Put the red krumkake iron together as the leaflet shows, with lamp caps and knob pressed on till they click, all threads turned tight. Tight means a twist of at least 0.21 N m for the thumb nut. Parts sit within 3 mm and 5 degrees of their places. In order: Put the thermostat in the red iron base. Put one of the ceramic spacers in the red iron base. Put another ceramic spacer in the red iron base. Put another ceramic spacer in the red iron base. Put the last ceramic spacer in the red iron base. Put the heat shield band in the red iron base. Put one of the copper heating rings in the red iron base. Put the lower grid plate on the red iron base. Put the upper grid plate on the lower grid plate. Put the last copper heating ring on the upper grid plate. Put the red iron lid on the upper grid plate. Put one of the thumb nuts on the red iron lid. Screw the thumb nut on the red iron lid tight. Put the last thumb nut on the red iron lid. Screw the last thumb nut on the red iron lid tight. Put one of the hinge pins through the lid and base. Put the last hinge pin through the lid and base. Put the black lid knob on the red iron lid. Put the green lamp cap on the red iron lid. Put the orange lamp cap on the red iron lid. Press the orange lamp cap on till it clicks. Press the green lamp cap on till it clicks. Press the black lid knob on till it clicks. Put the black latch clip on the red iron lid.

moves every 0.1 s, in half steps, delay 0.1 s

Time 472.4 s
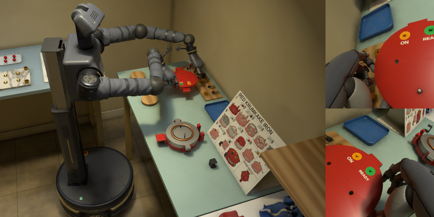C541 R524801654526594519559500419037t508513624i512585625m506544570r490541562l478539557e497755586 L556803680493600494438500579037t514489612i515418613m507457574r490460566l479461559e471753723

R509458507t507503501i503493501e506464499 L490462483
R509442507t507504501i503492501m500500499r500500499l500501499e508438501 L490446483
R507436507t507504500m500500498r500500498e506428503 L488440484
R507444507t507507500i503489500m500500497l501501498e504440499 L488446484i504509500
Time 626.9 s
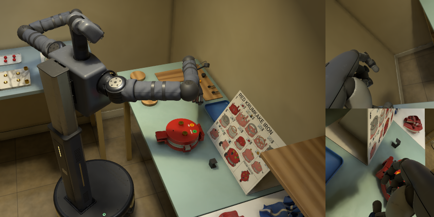C541 R555791606500600500537500407020t517522606i517571607m506543574r490540566l479539560e535730547 L397776736500600500423500437042t515493618i515414620m507457574r490460566l479461559e307743687

B523501534
R499498494 B511501516
R498496490 L498496493 B502500509
R499496489 L501494493 B499500516
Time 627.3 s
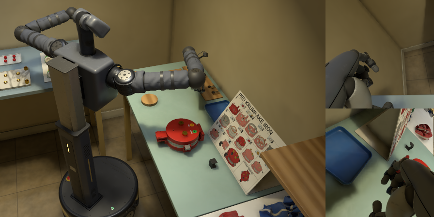C541 R558791626500600500545500410020t517522606i517571607m506543574r490540566l479539560e544731570 L389777742500600500428500430042t515493618i515414620m507457574r490460566l479461559e303743685

B499500524
R499500504 L497502503 B500500519
L499504504
hold
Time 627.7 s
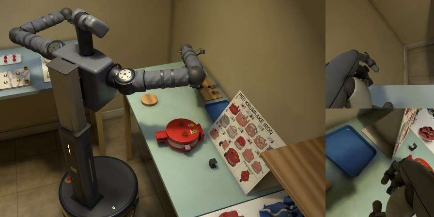C541 R555791633501600500549500413020t517522606i517571607m506543574r490540566l479539560e545731576 L381776740500600500432500427042t515493618i515414620m507457574r490460566l479461559e298743680

hold
L503498497
hold
R499500501
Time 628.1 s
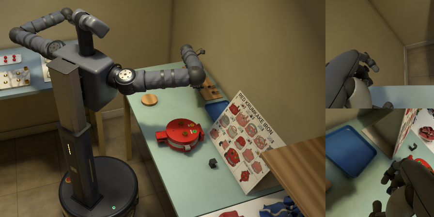C541 R555791632500600500549500413020t517522606i517571607m506543574r490540566l479539560e545731576 L382776740500600500432500427042t515493618i515414620m507457574r490460566l479461559e298743680

hold
hold
R503502500t500501500i500499500
R514510511501502496500t500505500i500495500e499494513
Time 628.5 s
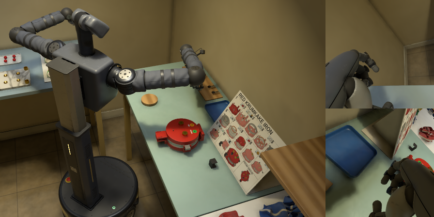C541 R556791632500600500549500413020t517523606i517571607m506543574r490540566l479539560e545731576 L382776740500600500432500427042t515493618i515414620m507457574r490460566l479461559e298743680

R529520525504506490500e498490526
R546530541507510484500t501504500e497496538
R559540551511512480500t500500499i500498499e497510550
R568546556511512477500t501506498i502492497m500500498r500500497l500501498e495516558
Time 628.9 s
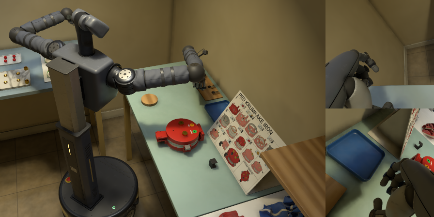C541 R563796639509600504544499410013t517527606i517567607m506543574r490540566l479539560e545730582 L382776740500600500432500427042t515493618i515414620m507457574r490460566l479461559e298743680

R571548556511512477500t500499500i500499500m500501500r500500499l500501500
R565544553511512477500t501505498i501494498m500500499r500500498l500500499
R559540548511510480500t500498501i499504502m500500501r500500501l500499501
R545530537508508483500t500499501
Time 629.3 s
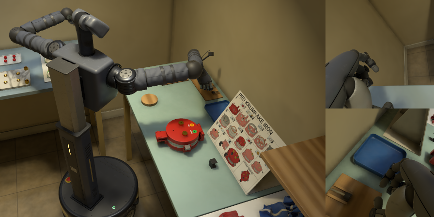C541 R578806650525596509536499407008t518530605i518562606m506544573r490540565l479539559e543734595 L382776740500600500432500427042t515493618i515414620m507457574r490460566l479461559e298743680

R530520526505506489500l500500501
R516510512
hold
hold
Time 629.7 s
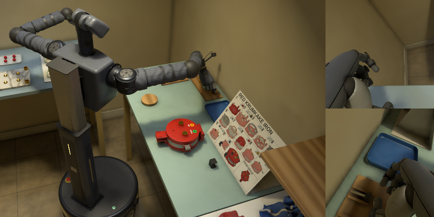C541 R585810655532594511533500405012t517528606i517566608m506543574r490540566l479539560e541739602 L382776740500600500432500427042t515493618i515414620m507457574r490460566l479461559e298743680

hold
R510514504501498499500
R517528508
R520536508500496500500
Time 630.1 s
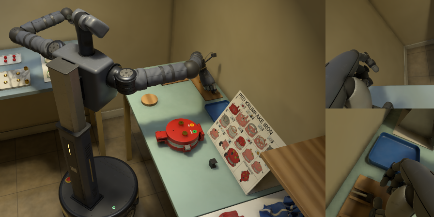C541 R586812656532594512533500406012t517528606i517566608m506543574r490540566l479539560e541739602 L382776740500600500432500427042t515493618i515414620m507457574r490460566l479461559e298743680

R516534507
R509530503
R501524501
R500512500
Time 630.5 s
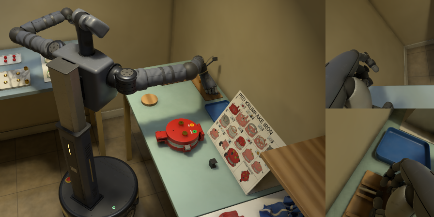C541 R589819657532594512535500406012t517528606i517566608m506543574r490540566l479539560e540744605 L382776740500600500432500427042t515493618i515414620m507457574r490460566l479461559e298743680

hold
hold
Rt500505500i500495500
hold
Ri501495500
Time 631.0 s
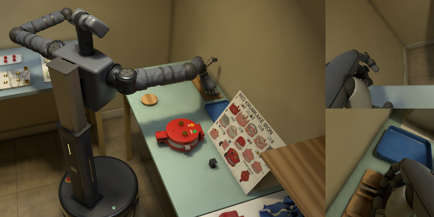C541 R589819657532594512535500406009t517530606i518564608m506543574r490540566l479539560e540745606 L382776740500600500432500427042t515493618i515414620m507457574r490460566l479461559e298743680

Ri501495500
Ri501495500
Rt500501500i500495500
R500502500t500501499i500497498
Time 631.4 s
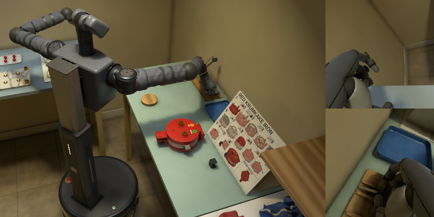C541 R588819657532594512535500406004t517532607i519559608m506543574r490540566l479539560e540745606 L382776740500600500432500427042t515493618i515414620m507457574r490460566l479461559e298743680

Rt501508496i501493495m500500498r500500498l500500498
Rt502514492i503488491m500500497r500500497l501500497
Rt502514492i503487492m500500497
Rt501516491i502485491m500500497r500500497l501501497
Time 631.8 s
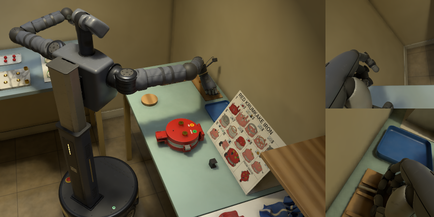C541 R588820657532594512535500406003t518533606i523559608m506543571r490540563l479539557e540745606 L382776740500600500432500427042t515493618i515414620m507457574r490460566l479461559e298743680

Rm500500497r500500497
Rm500500497l500500498
Rt503515492m500500497r500500497l500500498
hold
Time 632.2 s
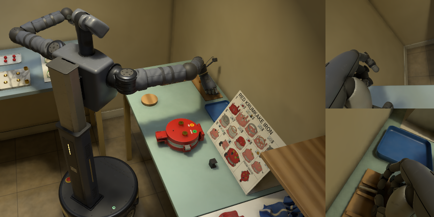C541 R588820657532594512535500406003t517533607i521559608m506544568r491540560l479540555e540745606 L382776740500600500432500427042t515493618i515414620m507457574r490460566l479461559e298743680

R500494500m500500497r500501497l500501498
R500486500
R500474494500496500500
R497464489499492499500t503516491m500501498r499501499l500501498
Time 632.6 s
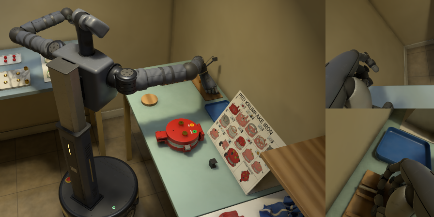C541 R588818657532594512535500406003t517533607i520559608m507544565r491541558l479541553e540744605 L382776740500600500432500427042t515493618i515414620m507457574r490460566l479461559e298743680

R497460477497484500500
R496468463494476500500
R494476451493468502500m500501499r500501499
R493478446493464502500
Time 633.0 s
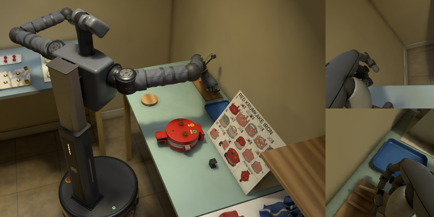C541 R587810651530594514548497412004t517533607i520559608m507545563r490542557l478542551e543739596 L382776740500600500432500427042t515493618i515414620m507457574r490460566l479461559e298743680

R491476445493464502500e510474413
R490476447493464502500
R490476447492462503500
R490478447490462502500
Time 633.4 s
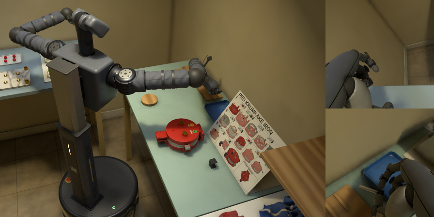C541 R585805639525595516570494429004t517533607i520559608m506545563r490543556l478542551e545734577 L382776740500600500432500427042t515493618i515414620m507457574r490460566l479461559e298743680

R493478446492464500500
R493476446493464502500
R491476445493462502500
R490476447493462502500
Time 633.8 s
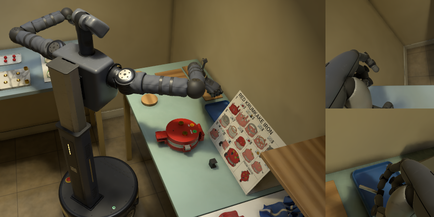C541 R583800626518597517589491455004t517533607i520559608m506545563r490543556l478542551e542736552 L382776740500600500432500427042t515493618i515414620m507457574r490460566l479461559e298743680

R490476447493464502500t504516490
R493476446493464502500
R493476446492462500500
R493478446492462500500
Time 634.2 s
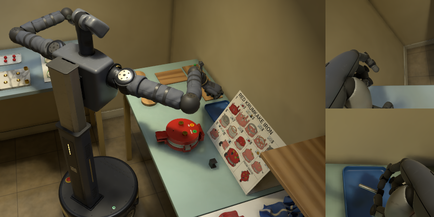C541 R581795615513598515598490482004t519533607i520559608m506545563r490543556l478542551e534743532 L382776740500600500432500427042t515493618i515414620m507457574r490460566l479461559e298743680

R492476448493462502500
R490476447493462502500
R490476447492462500500
R493476446490464502500
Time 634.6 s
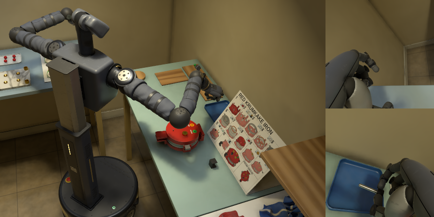C541 R579790605509599514599490507004t519533607i520559608m506545563r490543556l478542551e525748521 L382776740500600500432500427042t515493618i515414620m507457574r490460566l479461559e298743680

R492478448492464503500
R492478448493462502500
R490476447492462500500
R491476445492462500500e460516473
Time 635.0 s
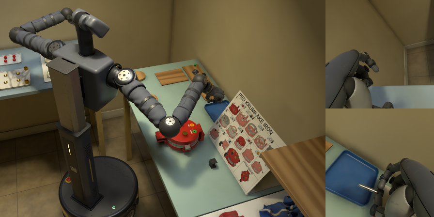C541 R577785593504599509594493534004t519533607i520559608m506545563r490543556l478542551e514753511 L382776740500600500432500427042t515493618i515414620m507457574r490460566l479461559e298743680

R492478448493462502500e465516478
R492476448492462503500e473514485
R493476449490462502500e480510489
R492478454492464500500
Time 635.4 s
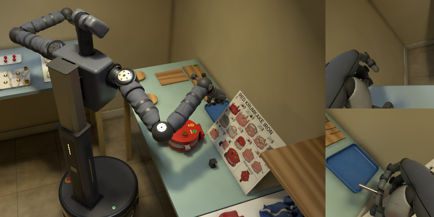C541 R575780582501600504581496559004t519533607i520559608m506545563r490543556l478542551e506757507 L382776740500600500432500427042t515493618i515414620m507457574r490460566l479461559e298743680

R492484459493472502500
R495488470496480502500
R497494483497488500500
hold
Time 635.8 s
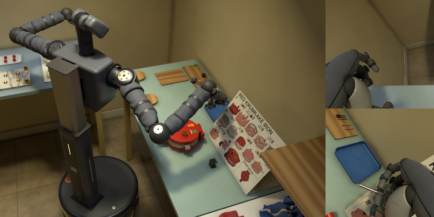C541 R573777574500600501568499573004t519533607i520559608m506545563r490543556l478542551e503757505 L382776740500600500432500427042t515493618i515414620m507457574r490460566l479461559e298743680

R500500500499498501500
R500500500
R500500500500500500500
E508495
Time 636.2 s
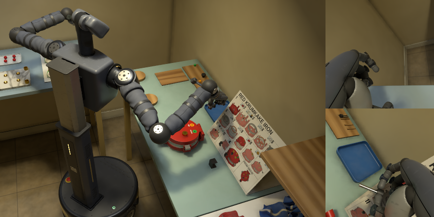C541 R573777573500600500567500574004t519533607i520559608m506545563r490543556l478542551e503757505 L382776740500600500432500427042t515493618i515414620m507457574r490460566l479461559e298743680

E530484
E555470
E568464
E558469
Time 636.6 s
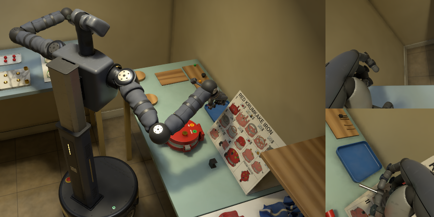C541 R573777573500600500567500574004t519533607i520559608m506545563r490543556l478542551e503757505 L382776740500600500432500427042t515493618i515414620m507457574r490460566l479461559e298743680

hold
hold
hold
hold
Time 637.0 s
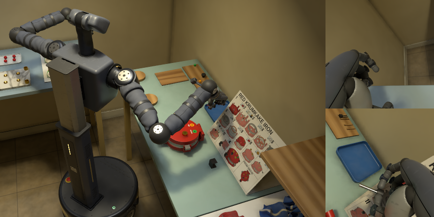C541 R573777573500600500567500574004t519533607i520559608m506545563r490543556l478542551e503757505 L382776740500600500432500427042t515493618i515414620m507457574r490460566l479461559e298743680

hold
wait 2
B498500497
B492500488
B484500474
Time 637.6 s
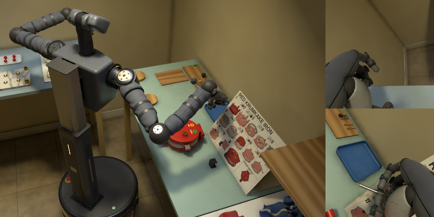C541 R573777572500600500567500574004t519533607i520559608m506545563r490543556l478542551e503757505 L383776740500600500432500427042t515493618i515414620m507457574r490460566l479461559e299743680

R498498492 L500498496 B475501459
B467502447
R497498492 L499496496 B461502438
R496498495 L500498497 B456503433
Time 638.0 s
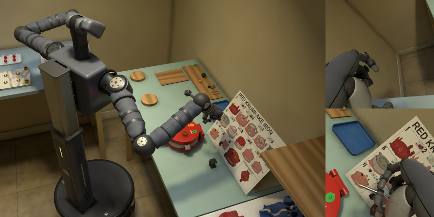C541 R562777541500600500577500564004t519533607i520559608m506545563r490543556l478542551e487757486 L396776732500600500423500437042t515493618i515414620m507457574r490460566l479461559e304743684

B453503428
B452503425
R499500499 B453503426
R500500500 B454503428
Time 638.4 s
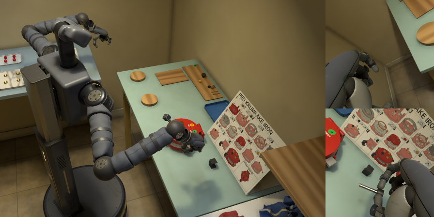C541 R531777486500600500590500544004t519533607i520559608m506545563r490543556l478542551e440757450 L416776712500600500410500457042t515493618i515414620m507457574r490460566l479461559e316743689

B457503434
B463502442
B470502453
R504500505 B477501465
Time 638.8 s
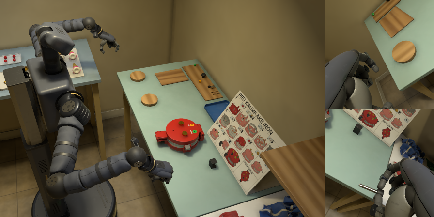C541 R502776455501600500596499528004t519533607i520559608m506545563r490543556l478542551e411757435 L427776697500600500404500473042t515493618i515414620m507457574r490460566l479461559e324743690

R506500506 L502502505 B485501478
B495501491
R504500504 L500502504 B507500491
B521500479
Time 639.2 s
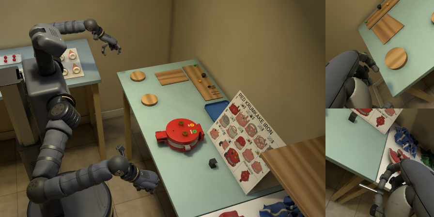C541 R492776446501600500597499523004t519533607i520559608m506545563r490543556l478542551e396757430 L429776692501600500402501478042t515493618i515414620m507457574r490460566l479461559e327743690

L508504502 B535499462
R506504501 B546498449
R505504498 L510502498 B555497440
B560497437
